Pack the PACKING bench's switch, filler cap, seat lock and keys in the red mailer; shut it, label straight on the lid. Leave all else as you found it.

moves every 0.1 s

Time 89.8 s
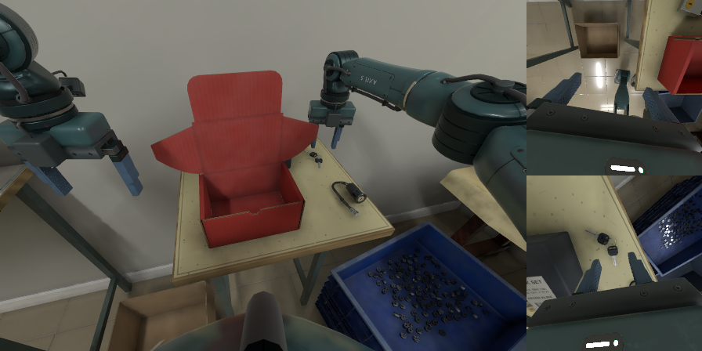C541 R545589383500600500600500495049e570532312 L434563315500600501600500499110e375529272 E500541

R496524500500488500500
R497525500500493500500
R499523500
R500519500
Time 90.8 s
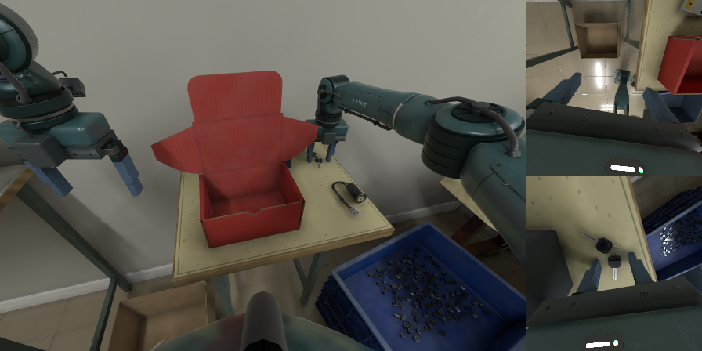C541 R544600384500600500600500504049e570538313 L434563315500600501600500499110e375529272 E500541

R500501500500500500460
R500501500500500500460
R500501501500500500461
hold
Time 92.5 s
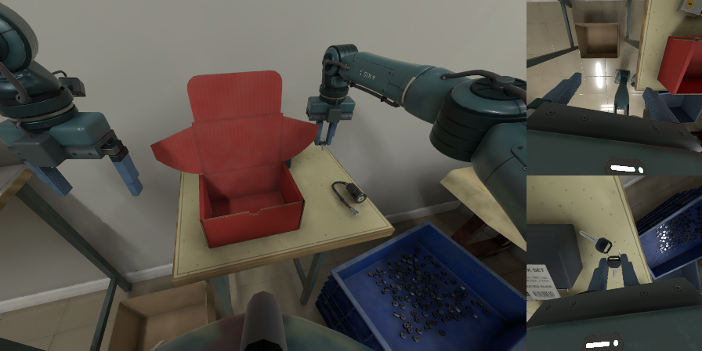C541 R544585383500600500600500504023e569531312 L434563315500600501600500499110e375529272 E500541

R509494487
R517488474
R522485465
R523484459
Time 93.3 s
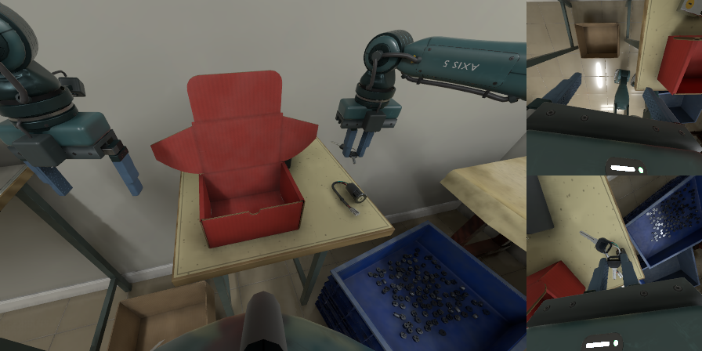C541 R555575353500600501600500502023e603519295 L434563315500600501600500499110e375529272 E500541

R472491455499501500500e508488489
R463490462
R457490468
R453490474
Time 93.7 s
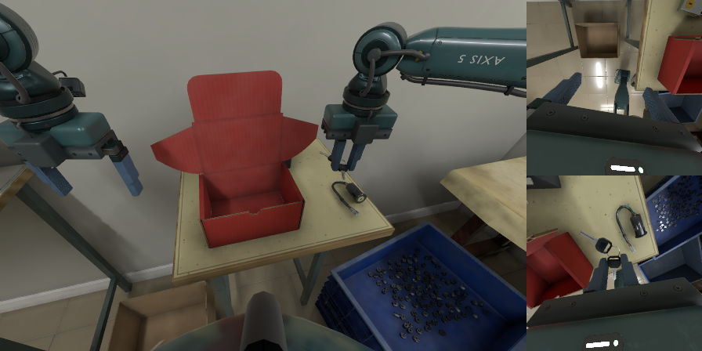C541 R540571336501600500600499501023e602514294 L434563315500600501600500499110e375529272 E500541

R450491480500500501500
R448491485e466488515
R447492489e460487515
R447493493e456489514
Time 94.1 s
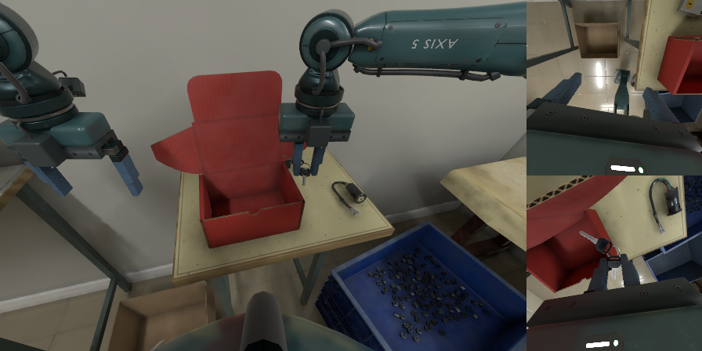C541 R519567330500600500600500501023e588509300 L434563315500600501600500499110e375529272 E500541

R447496496
R447500498
R456511499
R474527500
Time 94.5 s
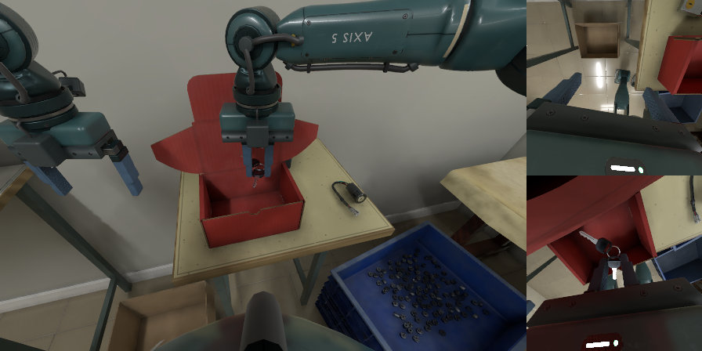C541 R499567328500600500600500501023e569508306 L434563315500600501600500499110e375529272 E500541

R490539501500501501500
R498542500e497516507
R500539500
R500535500
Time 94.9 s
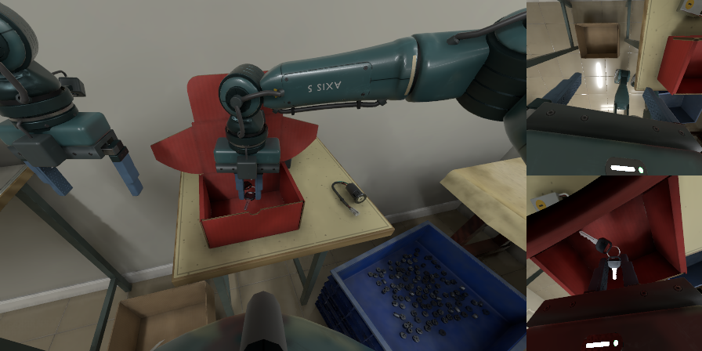C541 R494583328500600499600500500023e566515309 L434563315500600501600500499110e375529272 E500541

R501532500
R501526500
R500521500
R500517500
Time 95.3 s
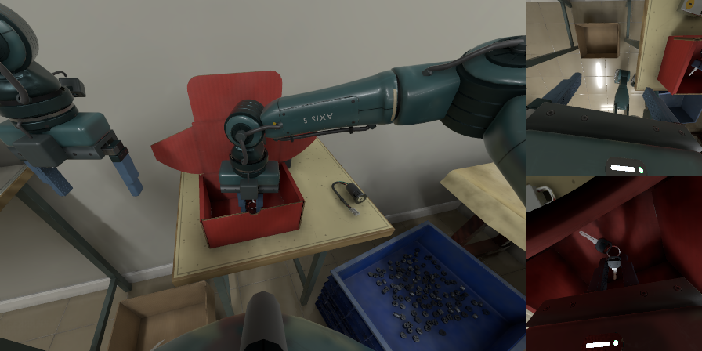C541 R494595328500600500600500501023e565521311 L434564315500600501600500499110e375529272 E500541

R500513501500500499510
R500507500500500500509
R500502500
hold
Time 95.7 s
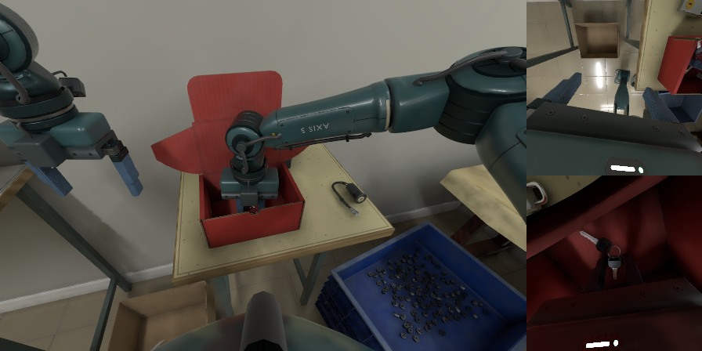C541 R494600328500600500600500501032e565523312 L434564315500600501600500499110e375529272 E500541

hold
hold
R500486500
R500470500
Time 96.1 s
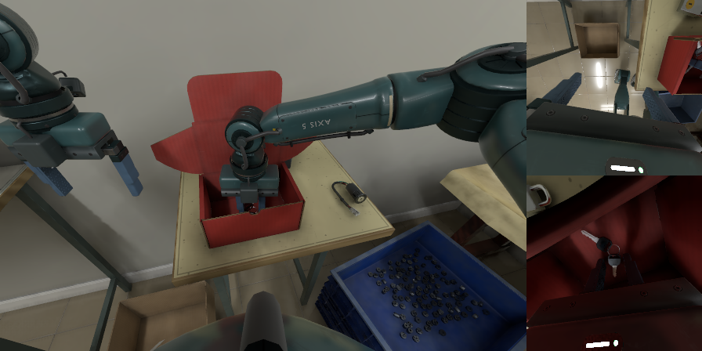C541 R494596328500600500600500501032e565522311 L434564315500600501600500499110e375529272 E500541

R500459500e503477493
R500453500
R500449500
R503449500500499500503
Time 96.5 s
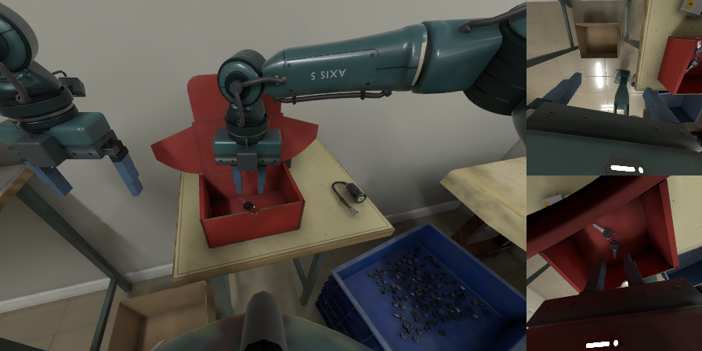C541 R494578328500600500600500501032e567512308 L434563315500600501600500499110e375529272 E500541

R517458503500494500500
R532470507500489500505
R544486511500488500500
R550499514500490499500e538504491
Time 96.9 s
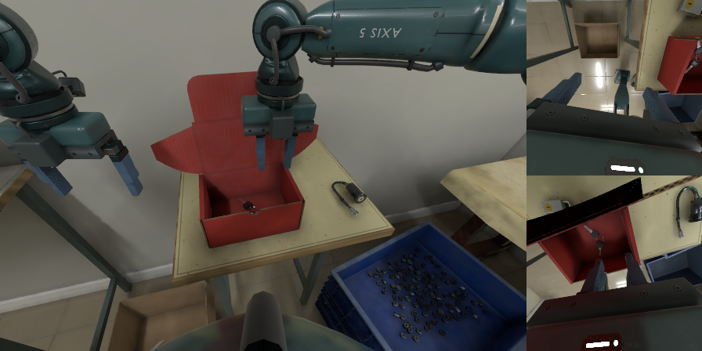C541 R509565332499600500599501515039e577509304 L434563315500600501600500499110e375529272 E500541

R552505516500493499500e539506489
R552505516500495499504e538509488
R553505516500496500500e536510487
R552506516500497500500e533510486
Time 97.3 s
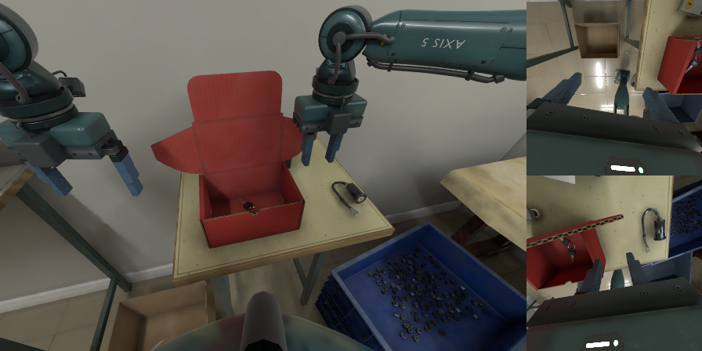C541 R532567339499600500597501523043e594513299 L434564315500600501600500499110e375529272 E500541

R552507516500497499500e530510485
R551509516500498499500e526511486
R550513516500498500500e524513487
R546518515e521514488
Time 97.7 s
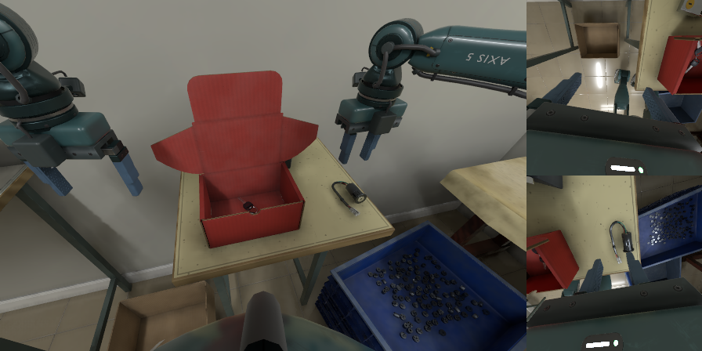C541 R553572346499600500597501526043e606518293 L434563315500600501600500499110e375529272 E500541

R532528510500499499500
R516532505
R505522502
R501508500
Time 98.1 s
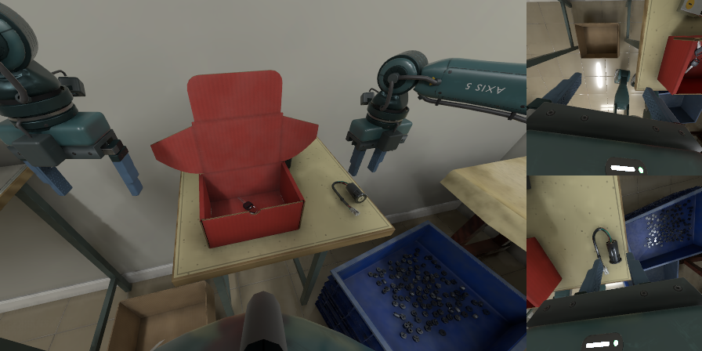C541 R560582348500600500596500527043e610523291 L434563315500600501600500499110e375529272 E500541

hold
hold
R499510498500502500500
R498521495500503500500
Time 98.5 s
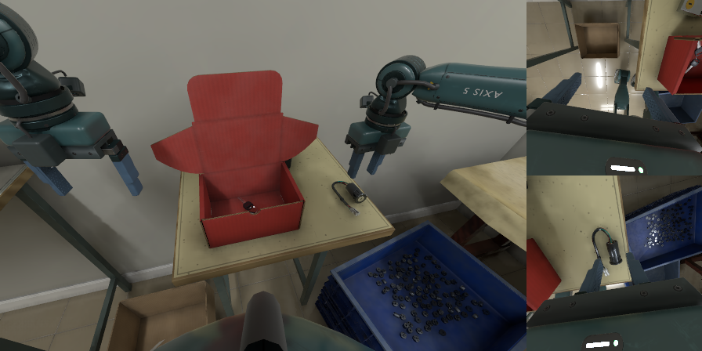C541 R560585347500600500597500525043e610524291 L434563315500600501600500499110e375529272 E500541

R499526495
R499525497500501500500
R500522498
R500519499500501500500
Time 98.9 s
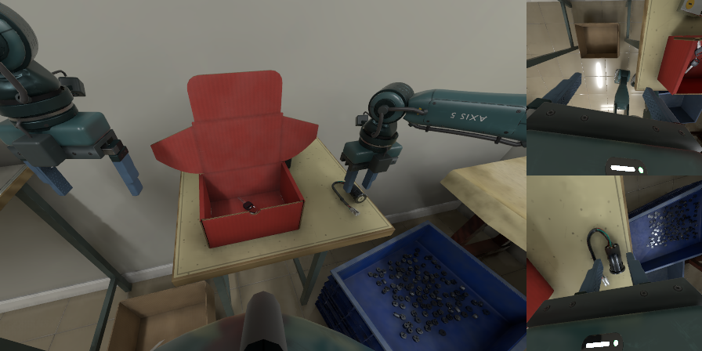C541 R560595346500600500597500524043e611528292 L434563315500600501600500499110e375529272 E500541

R500516500
R500512500
R500507500e499499501
hold
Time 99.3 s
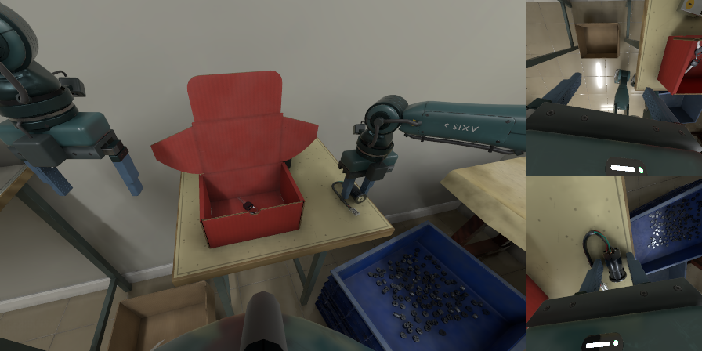C541 R559600345500600500597500523043e611530292 L434564315500600501600500499110e375529272 E500541

hold
R500500500500500500460
R500500500500500500460
R500500500500500500460
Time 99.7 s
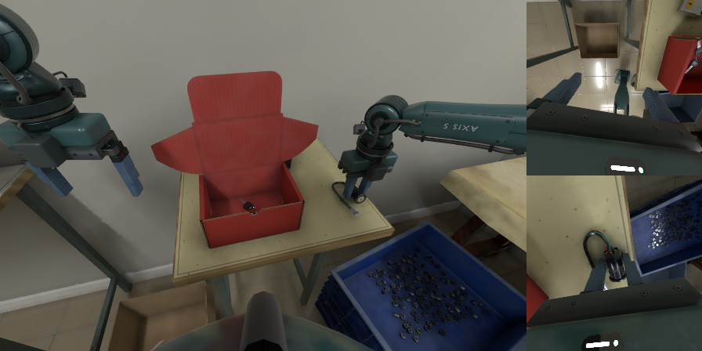C541 R559600345500600500597500523027e611530292 L434564315500600501600500499110e375529272 E500541

hold
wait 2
R500499500
R500494500
R500487500
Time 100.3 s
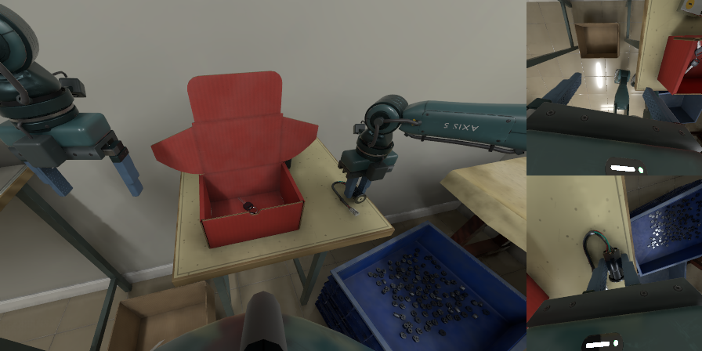C541 R559599345500600500597500523026e611529292 L434564315500600501600500499110e375529272 E500541

R500480500
R500474500
R500469500
R500469500
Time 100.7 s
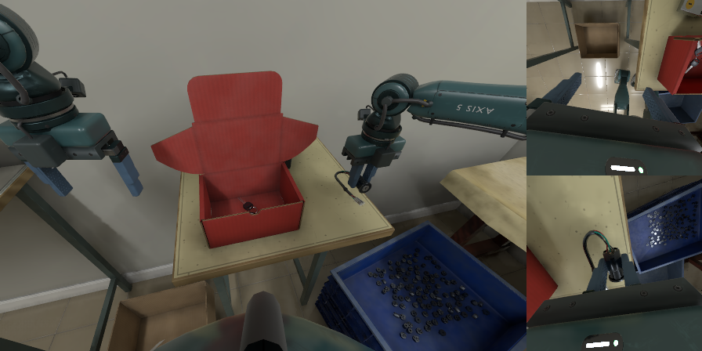C541 R560588345500600500597500523026e611526291 L434564315500600501600500499110e375529272 E500541

R500480500
hold
hold
hold
hold
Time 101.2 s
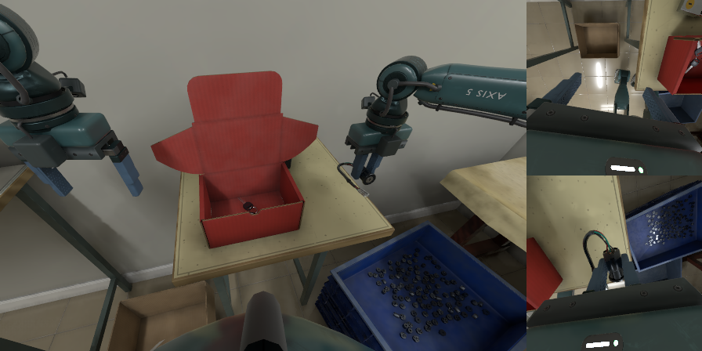C541 R560583346500600500597500523026e611524290 L434564315500600501600500499110e375529272 E500541

R486487492500511500500
R471474484500522501500e491482502
R464469481500526500500
R465472482500526500500
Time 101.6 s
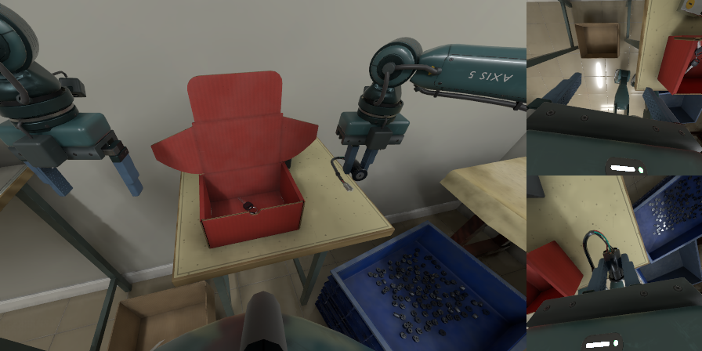C541 R550575340500600500600500498026e608518292 L434564315500600501600500499110e375529272 E500541

R465474483500526501500
R463475484500526501500
R464478486499526500500
R465482488499526500500e476480506
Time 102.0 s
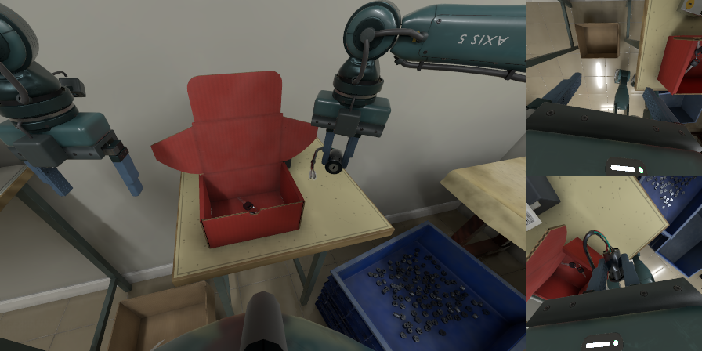C541 R535564334500600500592500460026e599510295 L434564315500600501600500499110e375529272 E500541

R466485490500527501500e475480504
R467488492500527501500
R468492494500526500500
R468495496500526500500
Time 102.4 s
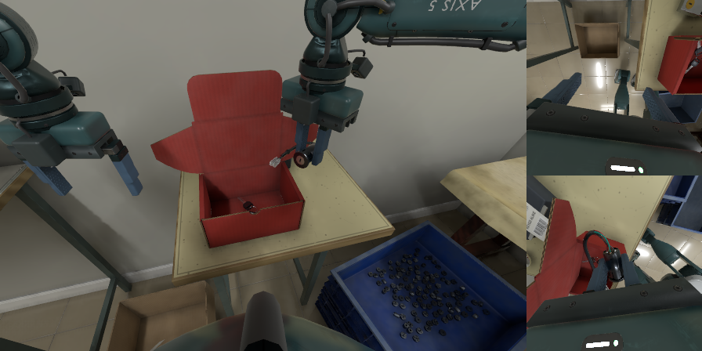C541 R522559330500600500573500431026e588503297 L434563315500600501600500499110e375529272 E500541

R469500498500526501500
R470505499500526501500
R471513500500526500500
R473521502500523500500e473499507
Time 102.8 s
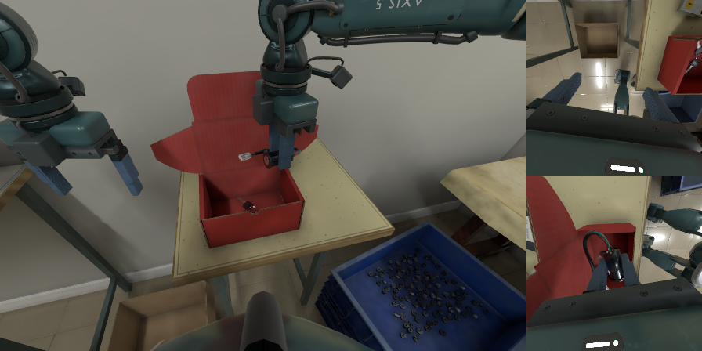C541 R507561329500600500537500407026e576500300 L434563315500600501600500499110e375529272 E500541

R482532502500515500500e482505508
R492539501e492512509
R499541500500502501500e498515509
R500539500
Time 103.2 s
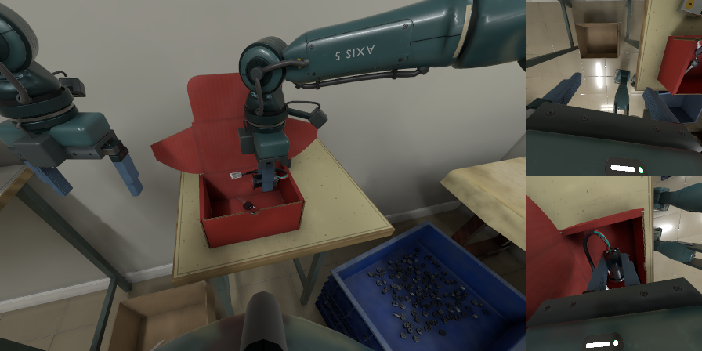C541 R502577330500600499523499403026e571505304 L434563315500600501600500499110e375529272 E500541

R500536500
R500533500
R500527500
R500521500
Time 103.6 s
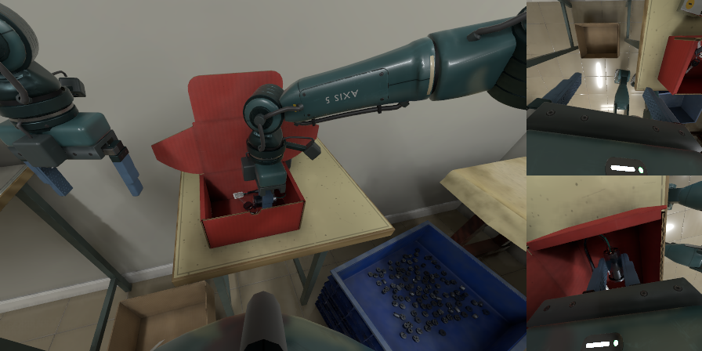C541 R502591330500600499523499403026e570511307 L434564315500600501600500499110e375529272 E500541

R500517500
R501515500501500500510
R500509500501500500509
hold
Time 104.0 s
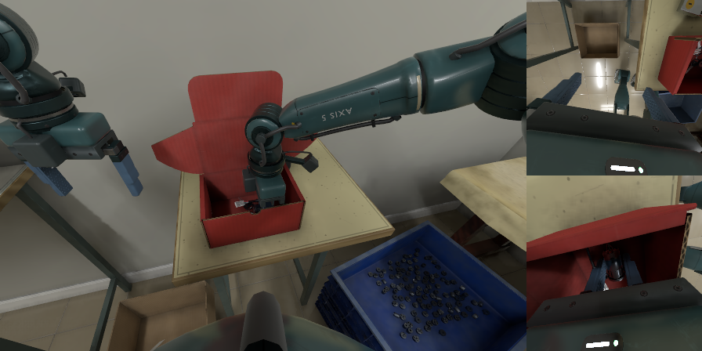C541 R502597330500600500523500403035e569514308 L434564315500600501600500499110e375529272 E500541

hold
hold
hold
R500487500 L488501518497490498492
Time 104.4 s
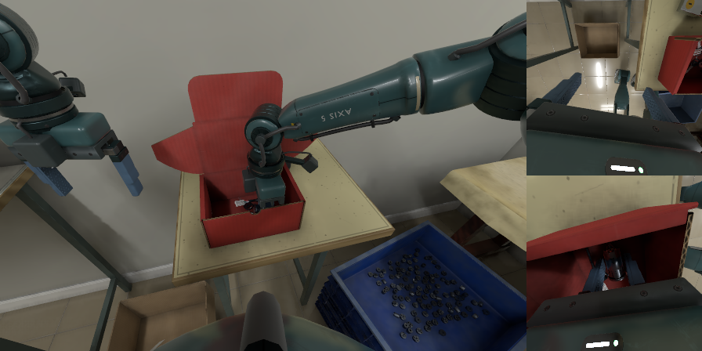C541 R502597330500600500523500403035e569514308 L434564315500600501600500499110e375529272 E500541

R500473500 L478503536494481497481
R500463500 L480505545493476496500
R501459500e503480490 L491505547493476496482
R501454500e502479489 L507505546493476496500
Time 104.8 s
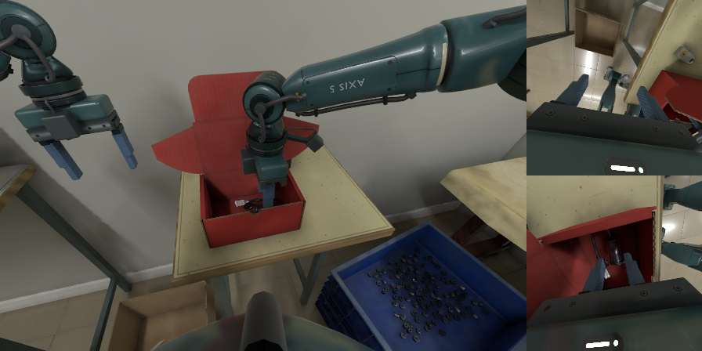C541 R502583330500600501523501403035e571507305 L427565332507599491595496531082e379530279 E500541

R502452500e504480489 L521507543494476496484
R512455499e512483488 L533509539494476496500
R523461499e521486486 L540510535494477496495
R535470500e530491485 L544512532494478496500
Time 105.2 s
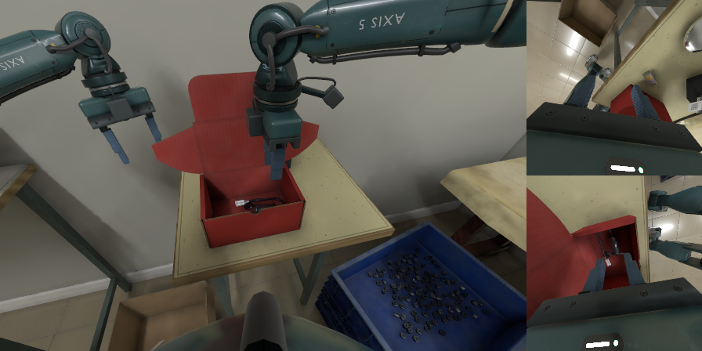C541 R507564330500600500523501403035e576499299 L439568349517597485578496562064e391529294 E500541

R543477501e535495484 L545513530494478496500
R547483500e537499483 L545516528494477496500
R548485500e537502482 L543519525494478496500
R548485500e535502480 L534525515496485497500
